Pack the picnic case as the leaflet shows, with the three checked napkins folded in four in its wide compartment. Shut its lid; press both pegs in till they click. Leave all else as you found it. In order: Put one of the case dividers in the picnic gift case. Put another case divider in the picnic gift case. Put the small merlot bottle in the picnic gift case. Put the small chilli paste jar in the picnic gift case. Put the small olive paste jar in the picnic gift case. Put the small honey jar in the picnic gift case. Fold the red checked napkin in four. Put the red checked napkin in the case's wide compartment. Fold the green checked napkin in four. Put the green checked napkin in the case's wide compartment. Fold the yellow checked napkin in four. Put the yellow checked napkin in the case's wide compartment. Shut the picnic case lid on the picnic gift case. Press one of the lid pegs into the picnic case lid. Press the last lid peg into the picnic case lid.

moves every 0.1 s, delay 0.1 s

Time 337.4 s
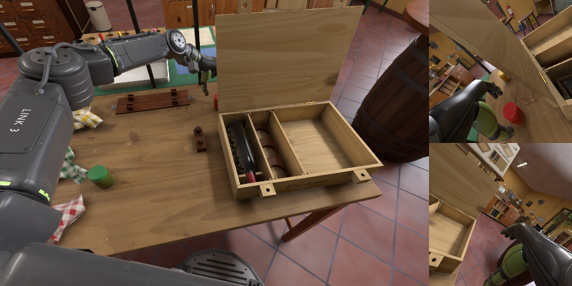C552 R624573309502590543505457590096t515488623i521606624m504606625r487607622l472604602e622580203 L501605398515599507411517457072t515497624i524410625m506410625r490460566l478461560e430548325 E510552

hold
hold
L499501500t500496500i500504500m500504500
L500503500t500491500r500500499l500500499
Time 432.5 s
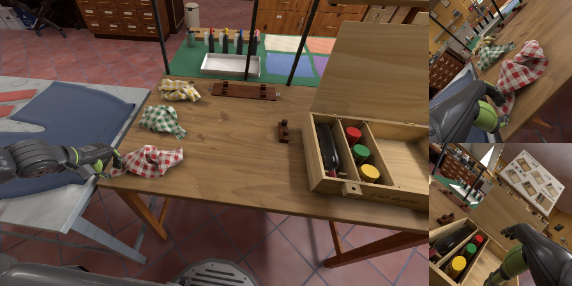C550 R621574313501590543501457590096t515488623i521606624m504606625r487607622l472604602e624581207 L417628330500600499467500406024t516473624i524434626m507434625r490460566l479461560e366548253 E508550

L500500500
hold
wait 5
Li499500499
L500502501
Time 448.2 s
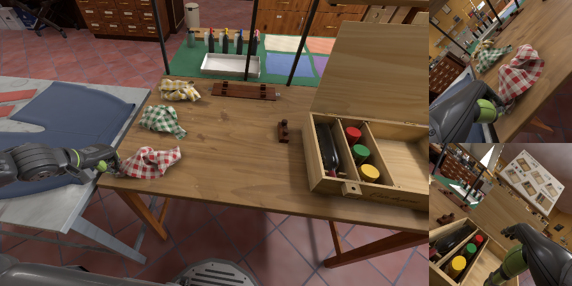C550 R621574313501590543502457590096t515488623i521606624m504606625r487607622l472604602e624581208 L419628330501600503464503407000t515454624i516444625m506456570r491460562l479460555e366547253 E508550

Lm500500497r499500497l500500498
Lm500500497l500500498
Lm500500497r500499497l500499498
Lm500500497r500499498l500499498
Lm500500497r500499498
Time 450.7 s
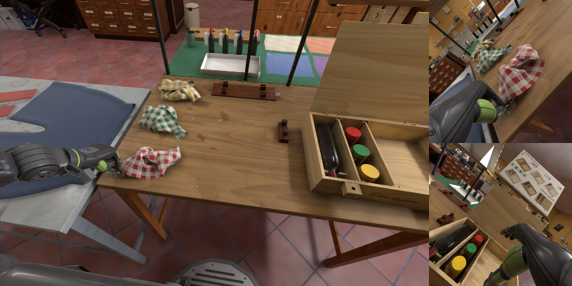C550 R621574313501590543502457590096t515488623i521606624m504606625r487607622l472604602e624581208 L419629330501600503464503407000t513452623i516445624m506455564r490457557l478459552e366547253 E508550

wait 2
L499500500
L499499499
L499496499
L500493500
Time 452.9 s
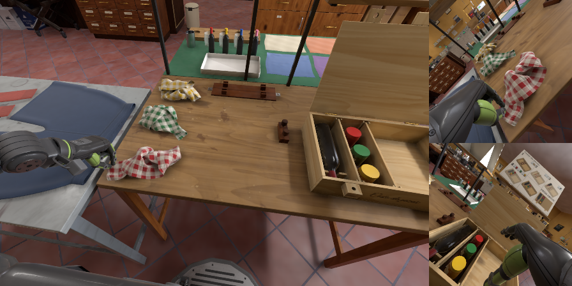C550 R621574313501590543501457590096t515488623i521606624m504606625r487607622l472604602e624581207 L419620330501600502464502407000t515457623i517442625m506455562r490456555l478458550e366544250 E508550

L500500501500496500500t500519500i498487500m500502508l501502508
L499500501500496500500t500511500m500500506r500501503
L499501501500496500500t500504500r500500502l500500504
L499501501500495500500r500500502
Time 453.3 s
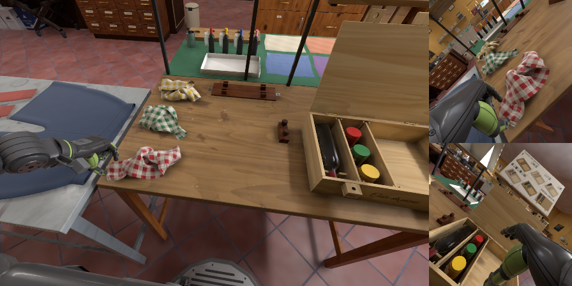C550 R621574313501590543501457590096t515488623i521606624m504606625r487607622l472604602e624581207 L419620330501600502469502405024t515480624i516425626m506457572r490459562l479461558e366544250 E508550

L499501501500495500500r500500502
L499501501500495500500t501499501i500501500r500500502
L500501501500495500500r500500502
L500500501499496500500
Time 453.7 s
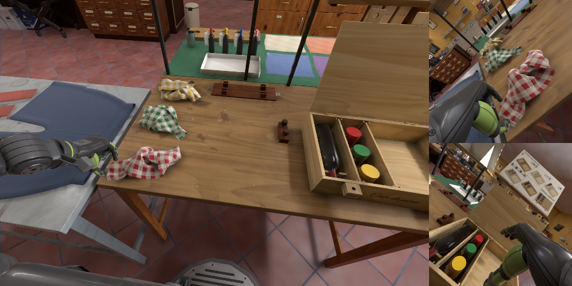C550 R621574313501590543501457590096t515488623i521606624m504606625r487607622l472604602e624581207 L418620330500600502476502403026t515482624i515425626m506456574r490459564l478461560e366545251 E508550

L499500500499496500500t500499500
L499501501500495500500
L499501501500495500500
L499501501500496500500
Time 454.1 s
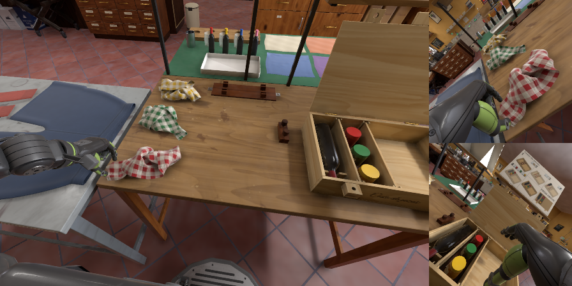C550 R621574313501590543501457590096t515488623i521606624m504606625r487607622l472604602e624581207 L418621330500600501483501401025t515480625i516426626m506456574r490459565l478461560e366546251 E508550

L499501500500497500500
L500500500500497500500
L500500500
L500500501
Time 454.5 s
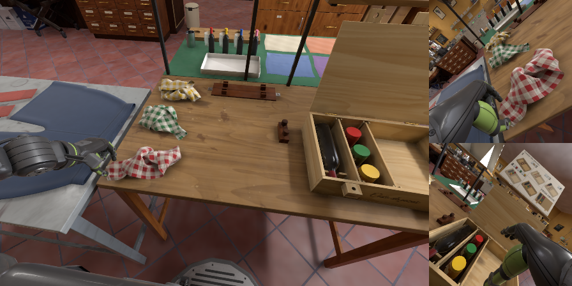C550 R621574313501590543501457590096t515488623i521606624m504606625r487607622l472604602e624581207 L418621330500600501489502401024t515480625i516426626m506456574r490459565l478461560e366546252 E508550

hold
hold
L500504500
L500507500
L500509500
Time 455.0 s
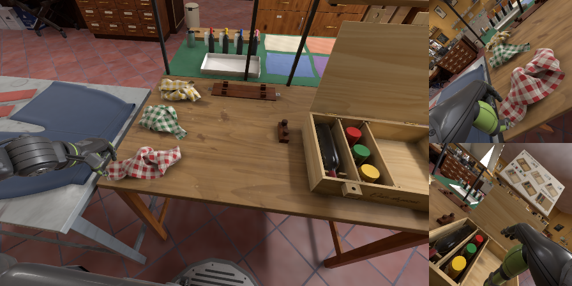C550 R621574313501590543501457590096t515488623i521606624m504606625r487607622l472604602e624581208 L418622330500600502489502401024t515480625i516426626m506456574r490459565l478461560e366547252 E508550

L500509501
L500509501
L499508500
hold
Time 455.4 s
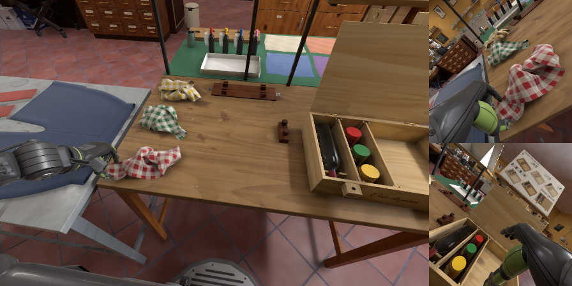C550 R621574313501590543501457590096t515488623i521606624m504606625r487607622l472604602e624581207 L418626331500600502489502401024t515480625i516426626m506456574r490459565l478461560e366548254 E508550

L500501500
hold
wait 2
L500501501
L500502501
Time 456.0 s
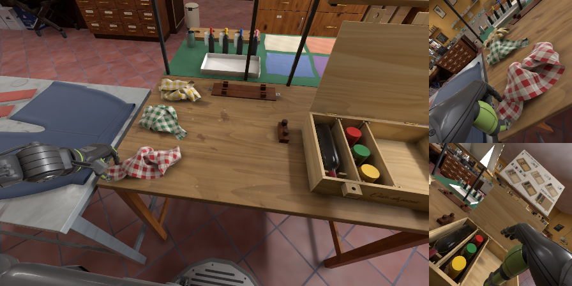C550 R621574313501590543501457590096t515488623i521606624m504606625r487607622l472604602e624581207 L418627330500600502489502401024t515480625i515426626m506456574r490459565l478461560e366548254 E508550

L500503500
L500503500
L500503500
L500500500
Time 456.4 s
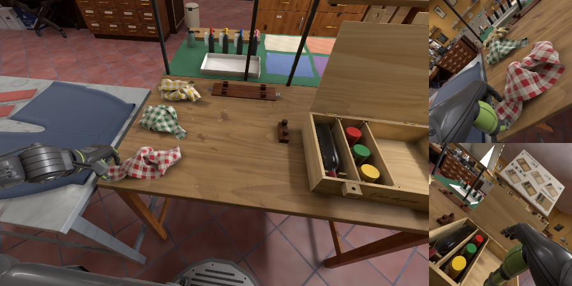C550 R621574313501590543501457590096t515488623i521606624m504606625r487607622l472604602e624581208 L418628331500600502489502401024t515480625i515426626m506456574r490459565l478461560e366549255 E508550

hold
hold
Li499501499
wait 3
L500501501
L500502501
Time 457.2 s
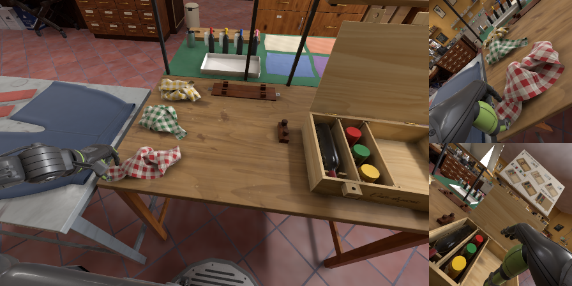C550 R621574313501590543501457590096t515488623i521606624m504606625r487607622l472604602e624581208 L418628330500600502489502401024t515481624i515427625m506456574r490459565l478461560e366549255 E508550

hold
L499503500i500500501
hold
Li501500501
hold
hold
Li500499500
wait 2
Lt500495500i500506500
hold
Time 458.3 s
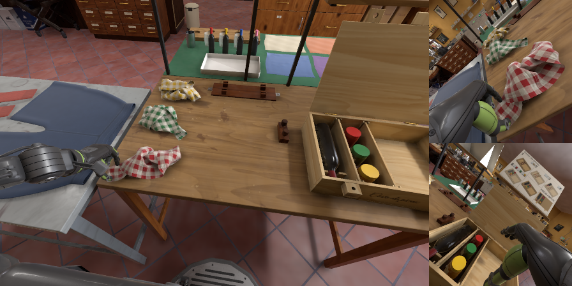C550 R621574313501590543502457590096t515488623i521606624m504606625r487607622l472604602e624581208 L418628331500600502489502401024t515480624i515427626m506456574r490459565l478461560e366549255 E508550

Lt500495500i500506500
Lt500495500i500507500
Lt500495500i500507500
Lt500495500i501508500
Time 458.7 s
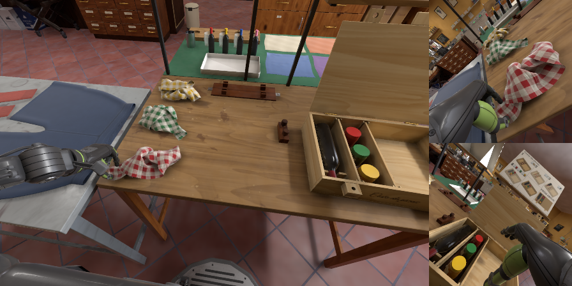C550 R621574313501590543502457590096t515488623i521606624m504606625r487607622l472604602e624581208 L418628331501600502489502401016t515475625i515431626m506456574r490459565l478461560e366549255 E508550

L499504499t500495500i501509499
Lt500495500i502510499
Lt500495500i501509499
Lt500495500i501507500
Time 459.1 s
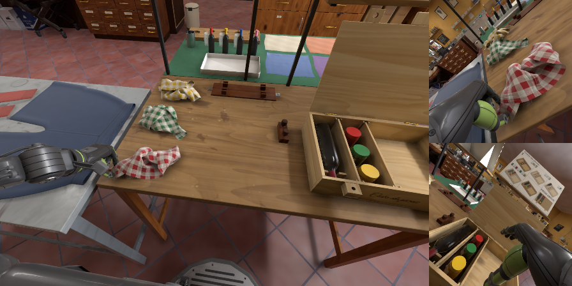C550 R621574313501590543502457590096t515488623i521606624m504606625r487607622l472604602e624581208 L418628331501600503489503401007t515469625i516439626m506456574r490459565l478461560e366549255 E508550

Lt500495500i500500499
Lt500494499
Lt500494499i500499499
Lt500495500
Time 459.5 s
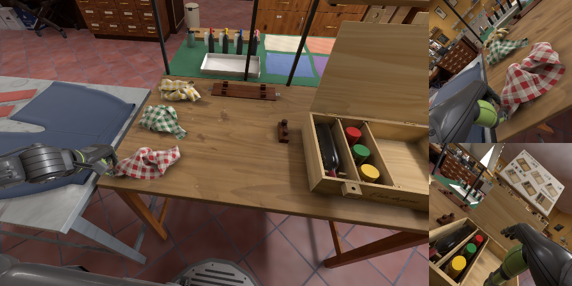C550 R621574313501590543501457590096t515488623i521606624m504606625r487607622l472604602e624581208 L418628331501600502489502401000t515464624i516441625m506456574r490459565l478461560e366549255 E508550

Li500499500
Lt500496500
Lt500494500
Li500499501
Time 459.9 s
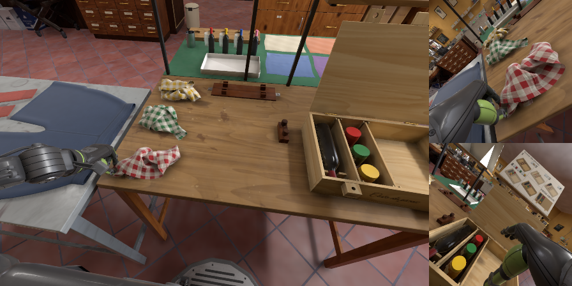C550 R621574313501590543502457590096t515488623i521606624m504606625r487607622l472604602e624581208 L418628331501600502489502401000t516459625i516440625m506456574r490459565l478461560e366549255 E508550

Lt500494499i500499500
Lt500497498i500502499
Lt500493497i501507498m500500498r500500499l501500498
Lt500490496i501510497m500500497r500500497
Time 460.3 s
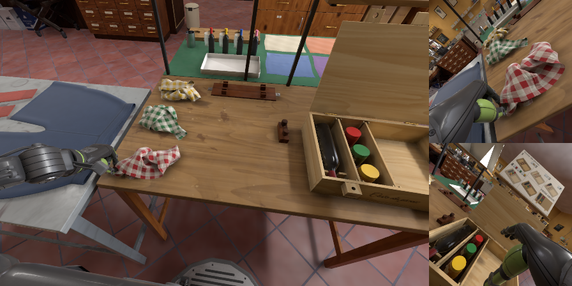C550 R621574313501590543501457590096t515488623i521606624m504606625r487607622l472604602e624581208 L418628331501600502489502401000t516456624i516439625m506456574r490459565l478461560e366549255 E508550

Lm500500497l501500497
Lm500500497r500500497
L499504499m500500497r500500497l501500498
Lm500500497l500500498
Lm500500497r500500497l500500498
Lm500500497l500500498
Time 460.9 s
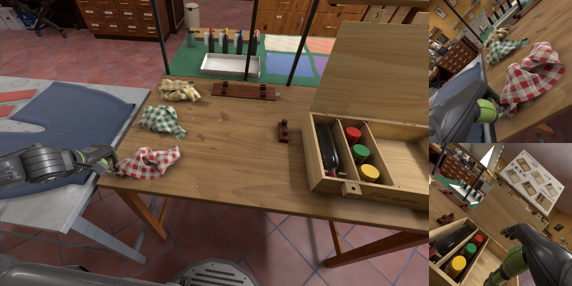C550 R621574313501590543501457590096t515488623i521606624m504606625r487607622l472604602e624581208 L418629331501600502489502401000t515456624i516440625m507456568r490460561l479461555e366549255 E508550

Lm500500497r500499497l500499498
Lm500500497l500499498
Lm500500497l500499498
Lr499499498
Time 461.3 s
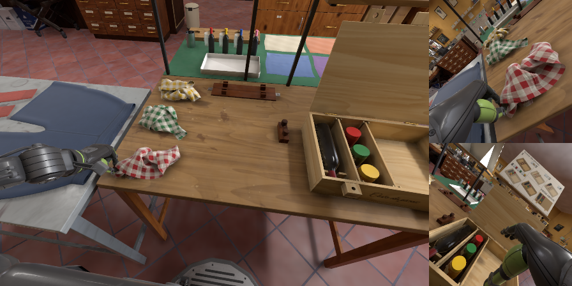C550 R621574313501590543502457590096t515488623i521606624m504606625r487607622l472604602e624581208 L418629331501600502489502401000t515456624i516440625m507455565r490459557l479460553e366549255 E508550

Lm500499498l500499499
Lr499499499l500499499
Lr500499499
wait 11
Lt501487495i502512496m500501501r500500501
Lt502476489i504522491m500501502l501500501
Lt504467482i506531484
Lt504467482m499500500
hold
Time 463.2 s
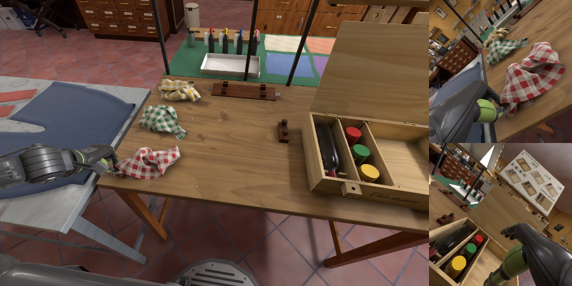C550 R621574313501590543501457590096t515488623i521606624m504606625r487607622l472604602e624581208 L418629331501600502489502401000t516455624i516441625m506455563r490457557l479458552e366549255 E508550

Lr500499499l500500499
Li506532484
hold
L500500501500500500500
L500499500499500500500
L500498500
L500494500
L501490501
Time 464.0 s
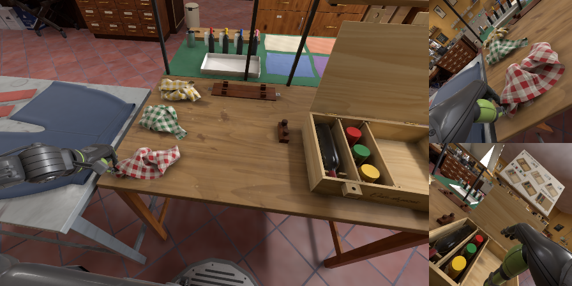C550 R621574313501590543501457590096t515488623i521606624m504606625r487607622l472604602e624581207 L418628330501600502489502401000t516455624i516441625m506455563r490457556l478458551e366549255 E508550

L501488501
L501487501
L501487501
L501487501
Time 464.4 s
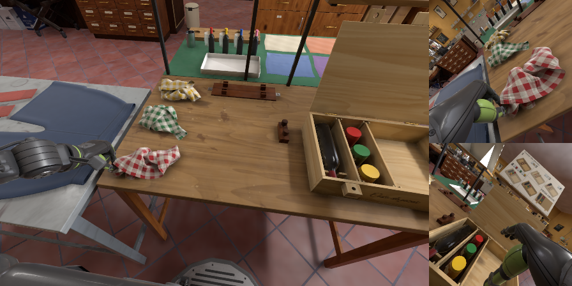C550 R621574313501590543501457590096t515488623i521606624m504606625r487607622l472604602e624581207 L418623331501600502489502401000t516455624i516441625m506455563r490457556l478458551e366547253 E508550

L501488501
L501490501
L501492501
L501494501
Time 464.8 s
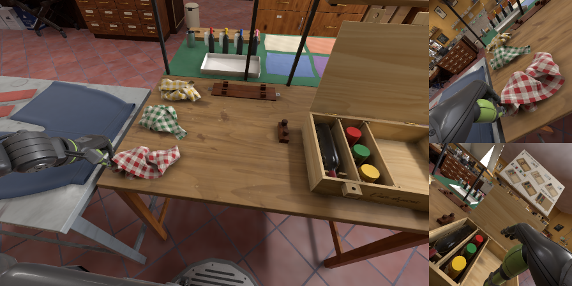C550 R621574313501590543501457590096t515488623i521606624m504606625r487607622l472604602e624581208 L419618331500600502489502401000t516455624i516441625m506455563r490457556l478458551e366546252 E508550

hold
L500499500
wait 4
Rm500499500
Ri498500500m500485500r500492501l500499501
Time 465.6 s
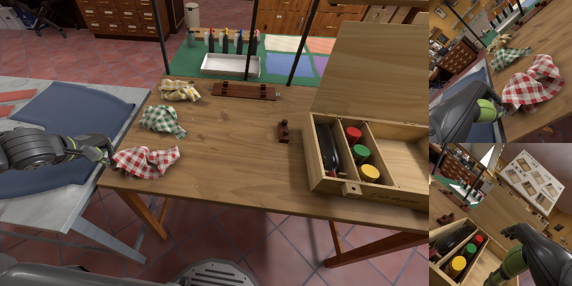C550 R621574313501590543501457590096t515488623i521606624m504606625r487607622l472604602e624581207 L419617331501600502489502401000t516455624i516441625m506455563r490457556l478458551e366546252 E508550

Ri496500500m500453485r500462496l502480507
Ri495500500m501445465r502437471l505448498
Rm502459453r502447450l507438471
Ri498500500m502483464r502474452l505459452
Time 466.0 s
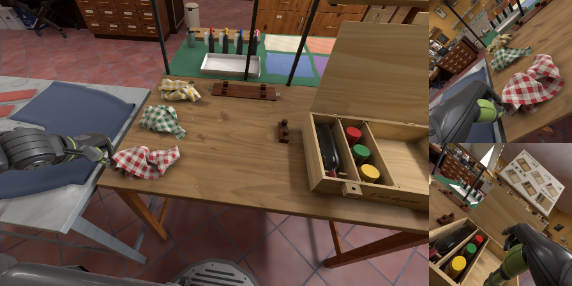C550 R621574313501590543501457590076t515488623i517605624m505553601r488553606l475565607e624581207 L419617331501600502489502401000t516455624i516441625m506455563r490457556l478458551e366546252 E508550

Rm501495483r501496473l502486462
Rm501498495l500500483
hold
R498500501t500511501i500489501r500500499l501501498 L500496501
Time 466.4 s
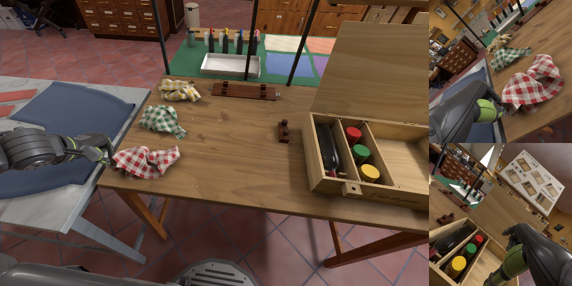C550 R621574313501590543501457590072t515488623i515605624m506544575r490540567l478538562e624581207 L419617331501600502489502401000t516455624i516441625m506455563r490457556l478458551e366546252 E508550

R495500503499499502500r500500499 L501490501499500498500
R491500505497498504500t500514501i500487501 L502483502499501497500
R488500507496498505500t500512500i500487500l500500499 L502477504499502496500
R485500508496497505500t500513500i500487500 L504473504498503495500
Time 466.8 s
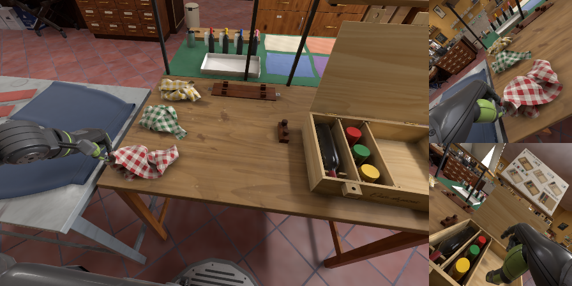C550 R618574314497592540501460592051t515501624i515592625m507543575r490540566l479539560e625579209 L420612332503600501488501401000t516455624i516441625m506455563r490457556l478458551e366545251 E508550

R483500509496497506500t500513500i500488500 L505469504498503494500
R482500509496497507500t500512500i500495500 L506467504498503494500
R481501509495497507500t500503500i500495500 L507467505498503494500
R481501509495496506500t500502500i500496500 L508468505498503493500
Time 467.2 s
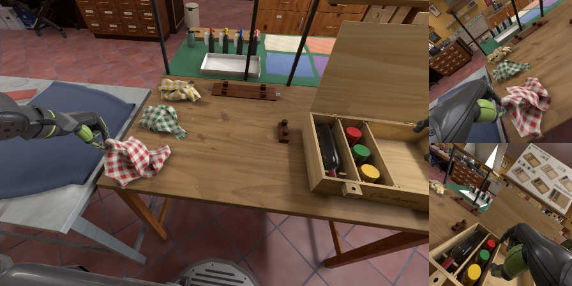C550 R610574318486593533501466594030t515517625i516579625m507543575r490540566l479539560e628573212 L422598333512599498483500401000t516455624i516441625m506455563r490457556l478458551e366544249 E508550

R481501509495496506500t500502500 L508468505499503493500
R481502508495497507500t500502500i500498500 L509468505498503493500
R480502508496497507500t501512498i501488498m500500498r500500498l500500498 L510468505498502492500
R479501509496497507500t500504499i500496499m500500499r500500499l501500500 L511469506498502492500
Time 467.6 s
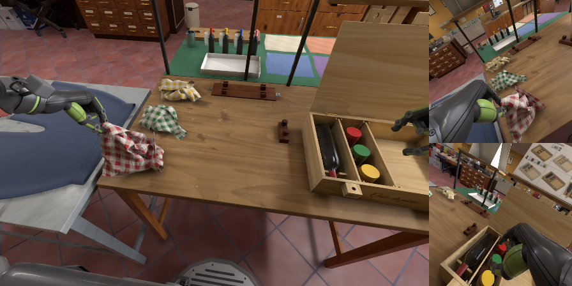C550 R601575321476594525498474596026t515518624i516574625m507543575r490540566l479539560e631565217 L426584336522597494479499402000t516455624i516441625m506455563r490457556l478458551e366545252 E508550

R479501508495497507500t499499500i499502500r500500501l500500501 L512470506498502493500
R479502508496497507500t499495501m500500501r500500501l500500501 L514470505498502493500
R478503508496497507500 L514470505498502492500
R477503507496498506500 L515470506498502492500
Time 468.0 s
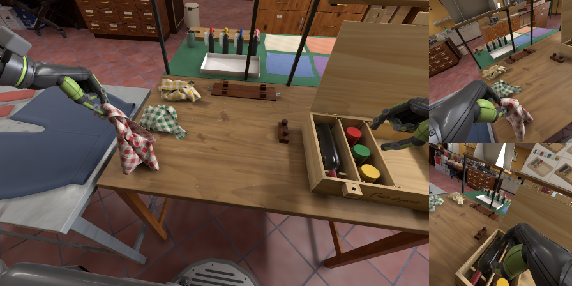C550 R591576324465592517496480598024t515520624i515574625m507543574r490540566l479539560e633556222 L432571338533594491476499403000t516455624i516441625m506455563r490457556l478458551e367549259 E508550

R476502507497499506500 L516471506498502492500
R475503507498500506500 L517472506498502492500
R476503507497500506500 L517473506498502492500e508503525
R476503507497500507500 L518474507498502492500e509499525
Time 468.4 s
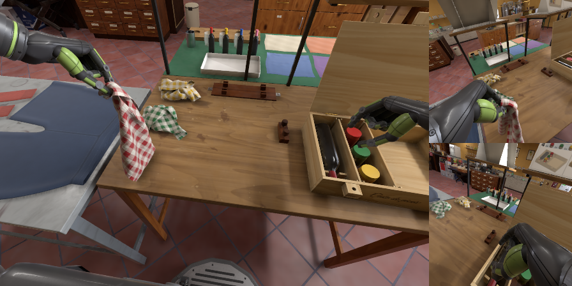C550 R580578327457589512496485599024t515519624i515574625m507543574r490540566l478539560e633545227 L440558340543589487473499404000t516455624i516441625m506455563r490457556l478458551e370552270 E508550

R476503506497500507500 L519475508498501492500
R475504506498499506500e497485518 L521475508498501493500
R475504506498499506500 L521475508498501493500
R476504506497500506500 L522476508498501492500
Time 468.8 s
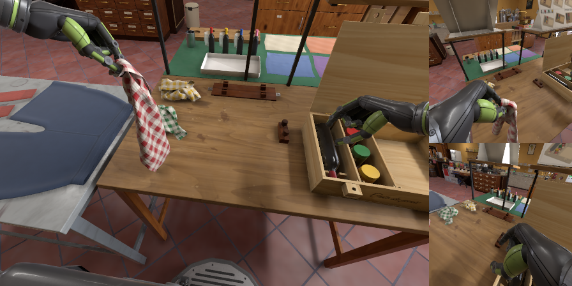C550 R569579330448585508496489599024t515519624i515574625m507543574r490540566l478539560e632536235 L449547344553583483471499404000t516455624i516441625m506455563r490457556l478458551e375552281 E508550

R476503506497500506500 L523478507498501492500
R475503505498500506500 L524480507498501493500
R475504505498500506500 L526481508498501493500
R475504504498500505500 L528484507498500492500
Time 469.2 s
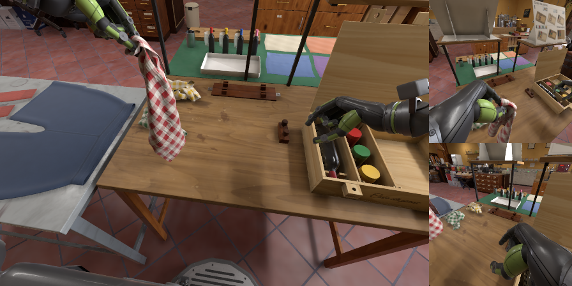C550 R558581333441580504497493600024t515519624i515574625m507543574r490540566l478539560e629530244 L460538348561576479469499405000t516455624i516441625m506455563r490457556l478458551e381552291 E508550

R476504505498500505500 L529488506498500492500
R476504504497499506500 L530491505498500493500
R476504504497499506500 L532493504499500495500
R477504504498500505500 L530494503499500496500
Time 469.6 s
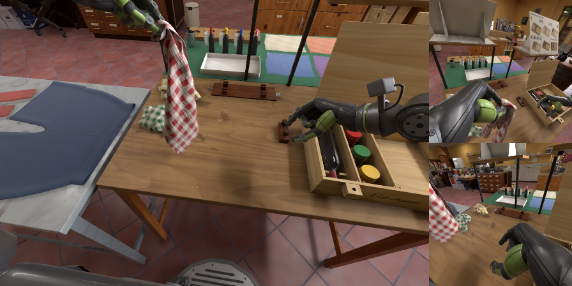C550 R547583335434575500496497600024t515519624i515574625m507543574r490540566l478539560e625525254 L473533351569569477469499405000t516455624i516441625m506455563r490457556l478458551e388551300 E508550

R480504503499500504500 L526496502499500496500
R484502502499500503500 L520497502500500497500
R488501501499500503500 L516498500500500498500
R493500500 L510498499500500498500
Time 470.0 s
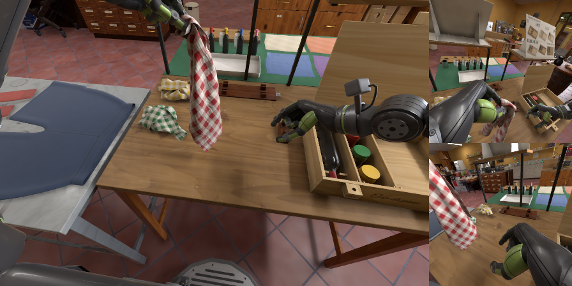C550 R539585337430571498496500600024t515519624i515574625m507543574r490540566l478539560e619520262 L484532352572565476469500405000t516455624i516441625m506455563r490457556l478458551e394551305 E508550

hold
hold
R500499499
hold
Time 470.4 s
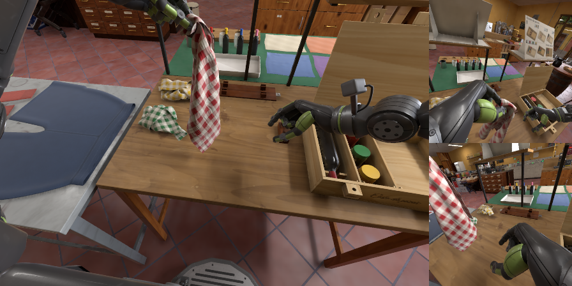C550 R538585337429571498496500600024t515519624i515574625m507543574r490540566l478539560e618518264 L486531352573564476469500405000t516455624i516441625m506455563r490457556l478458551e396551306 E508550

hold
hold
hold
L500499499
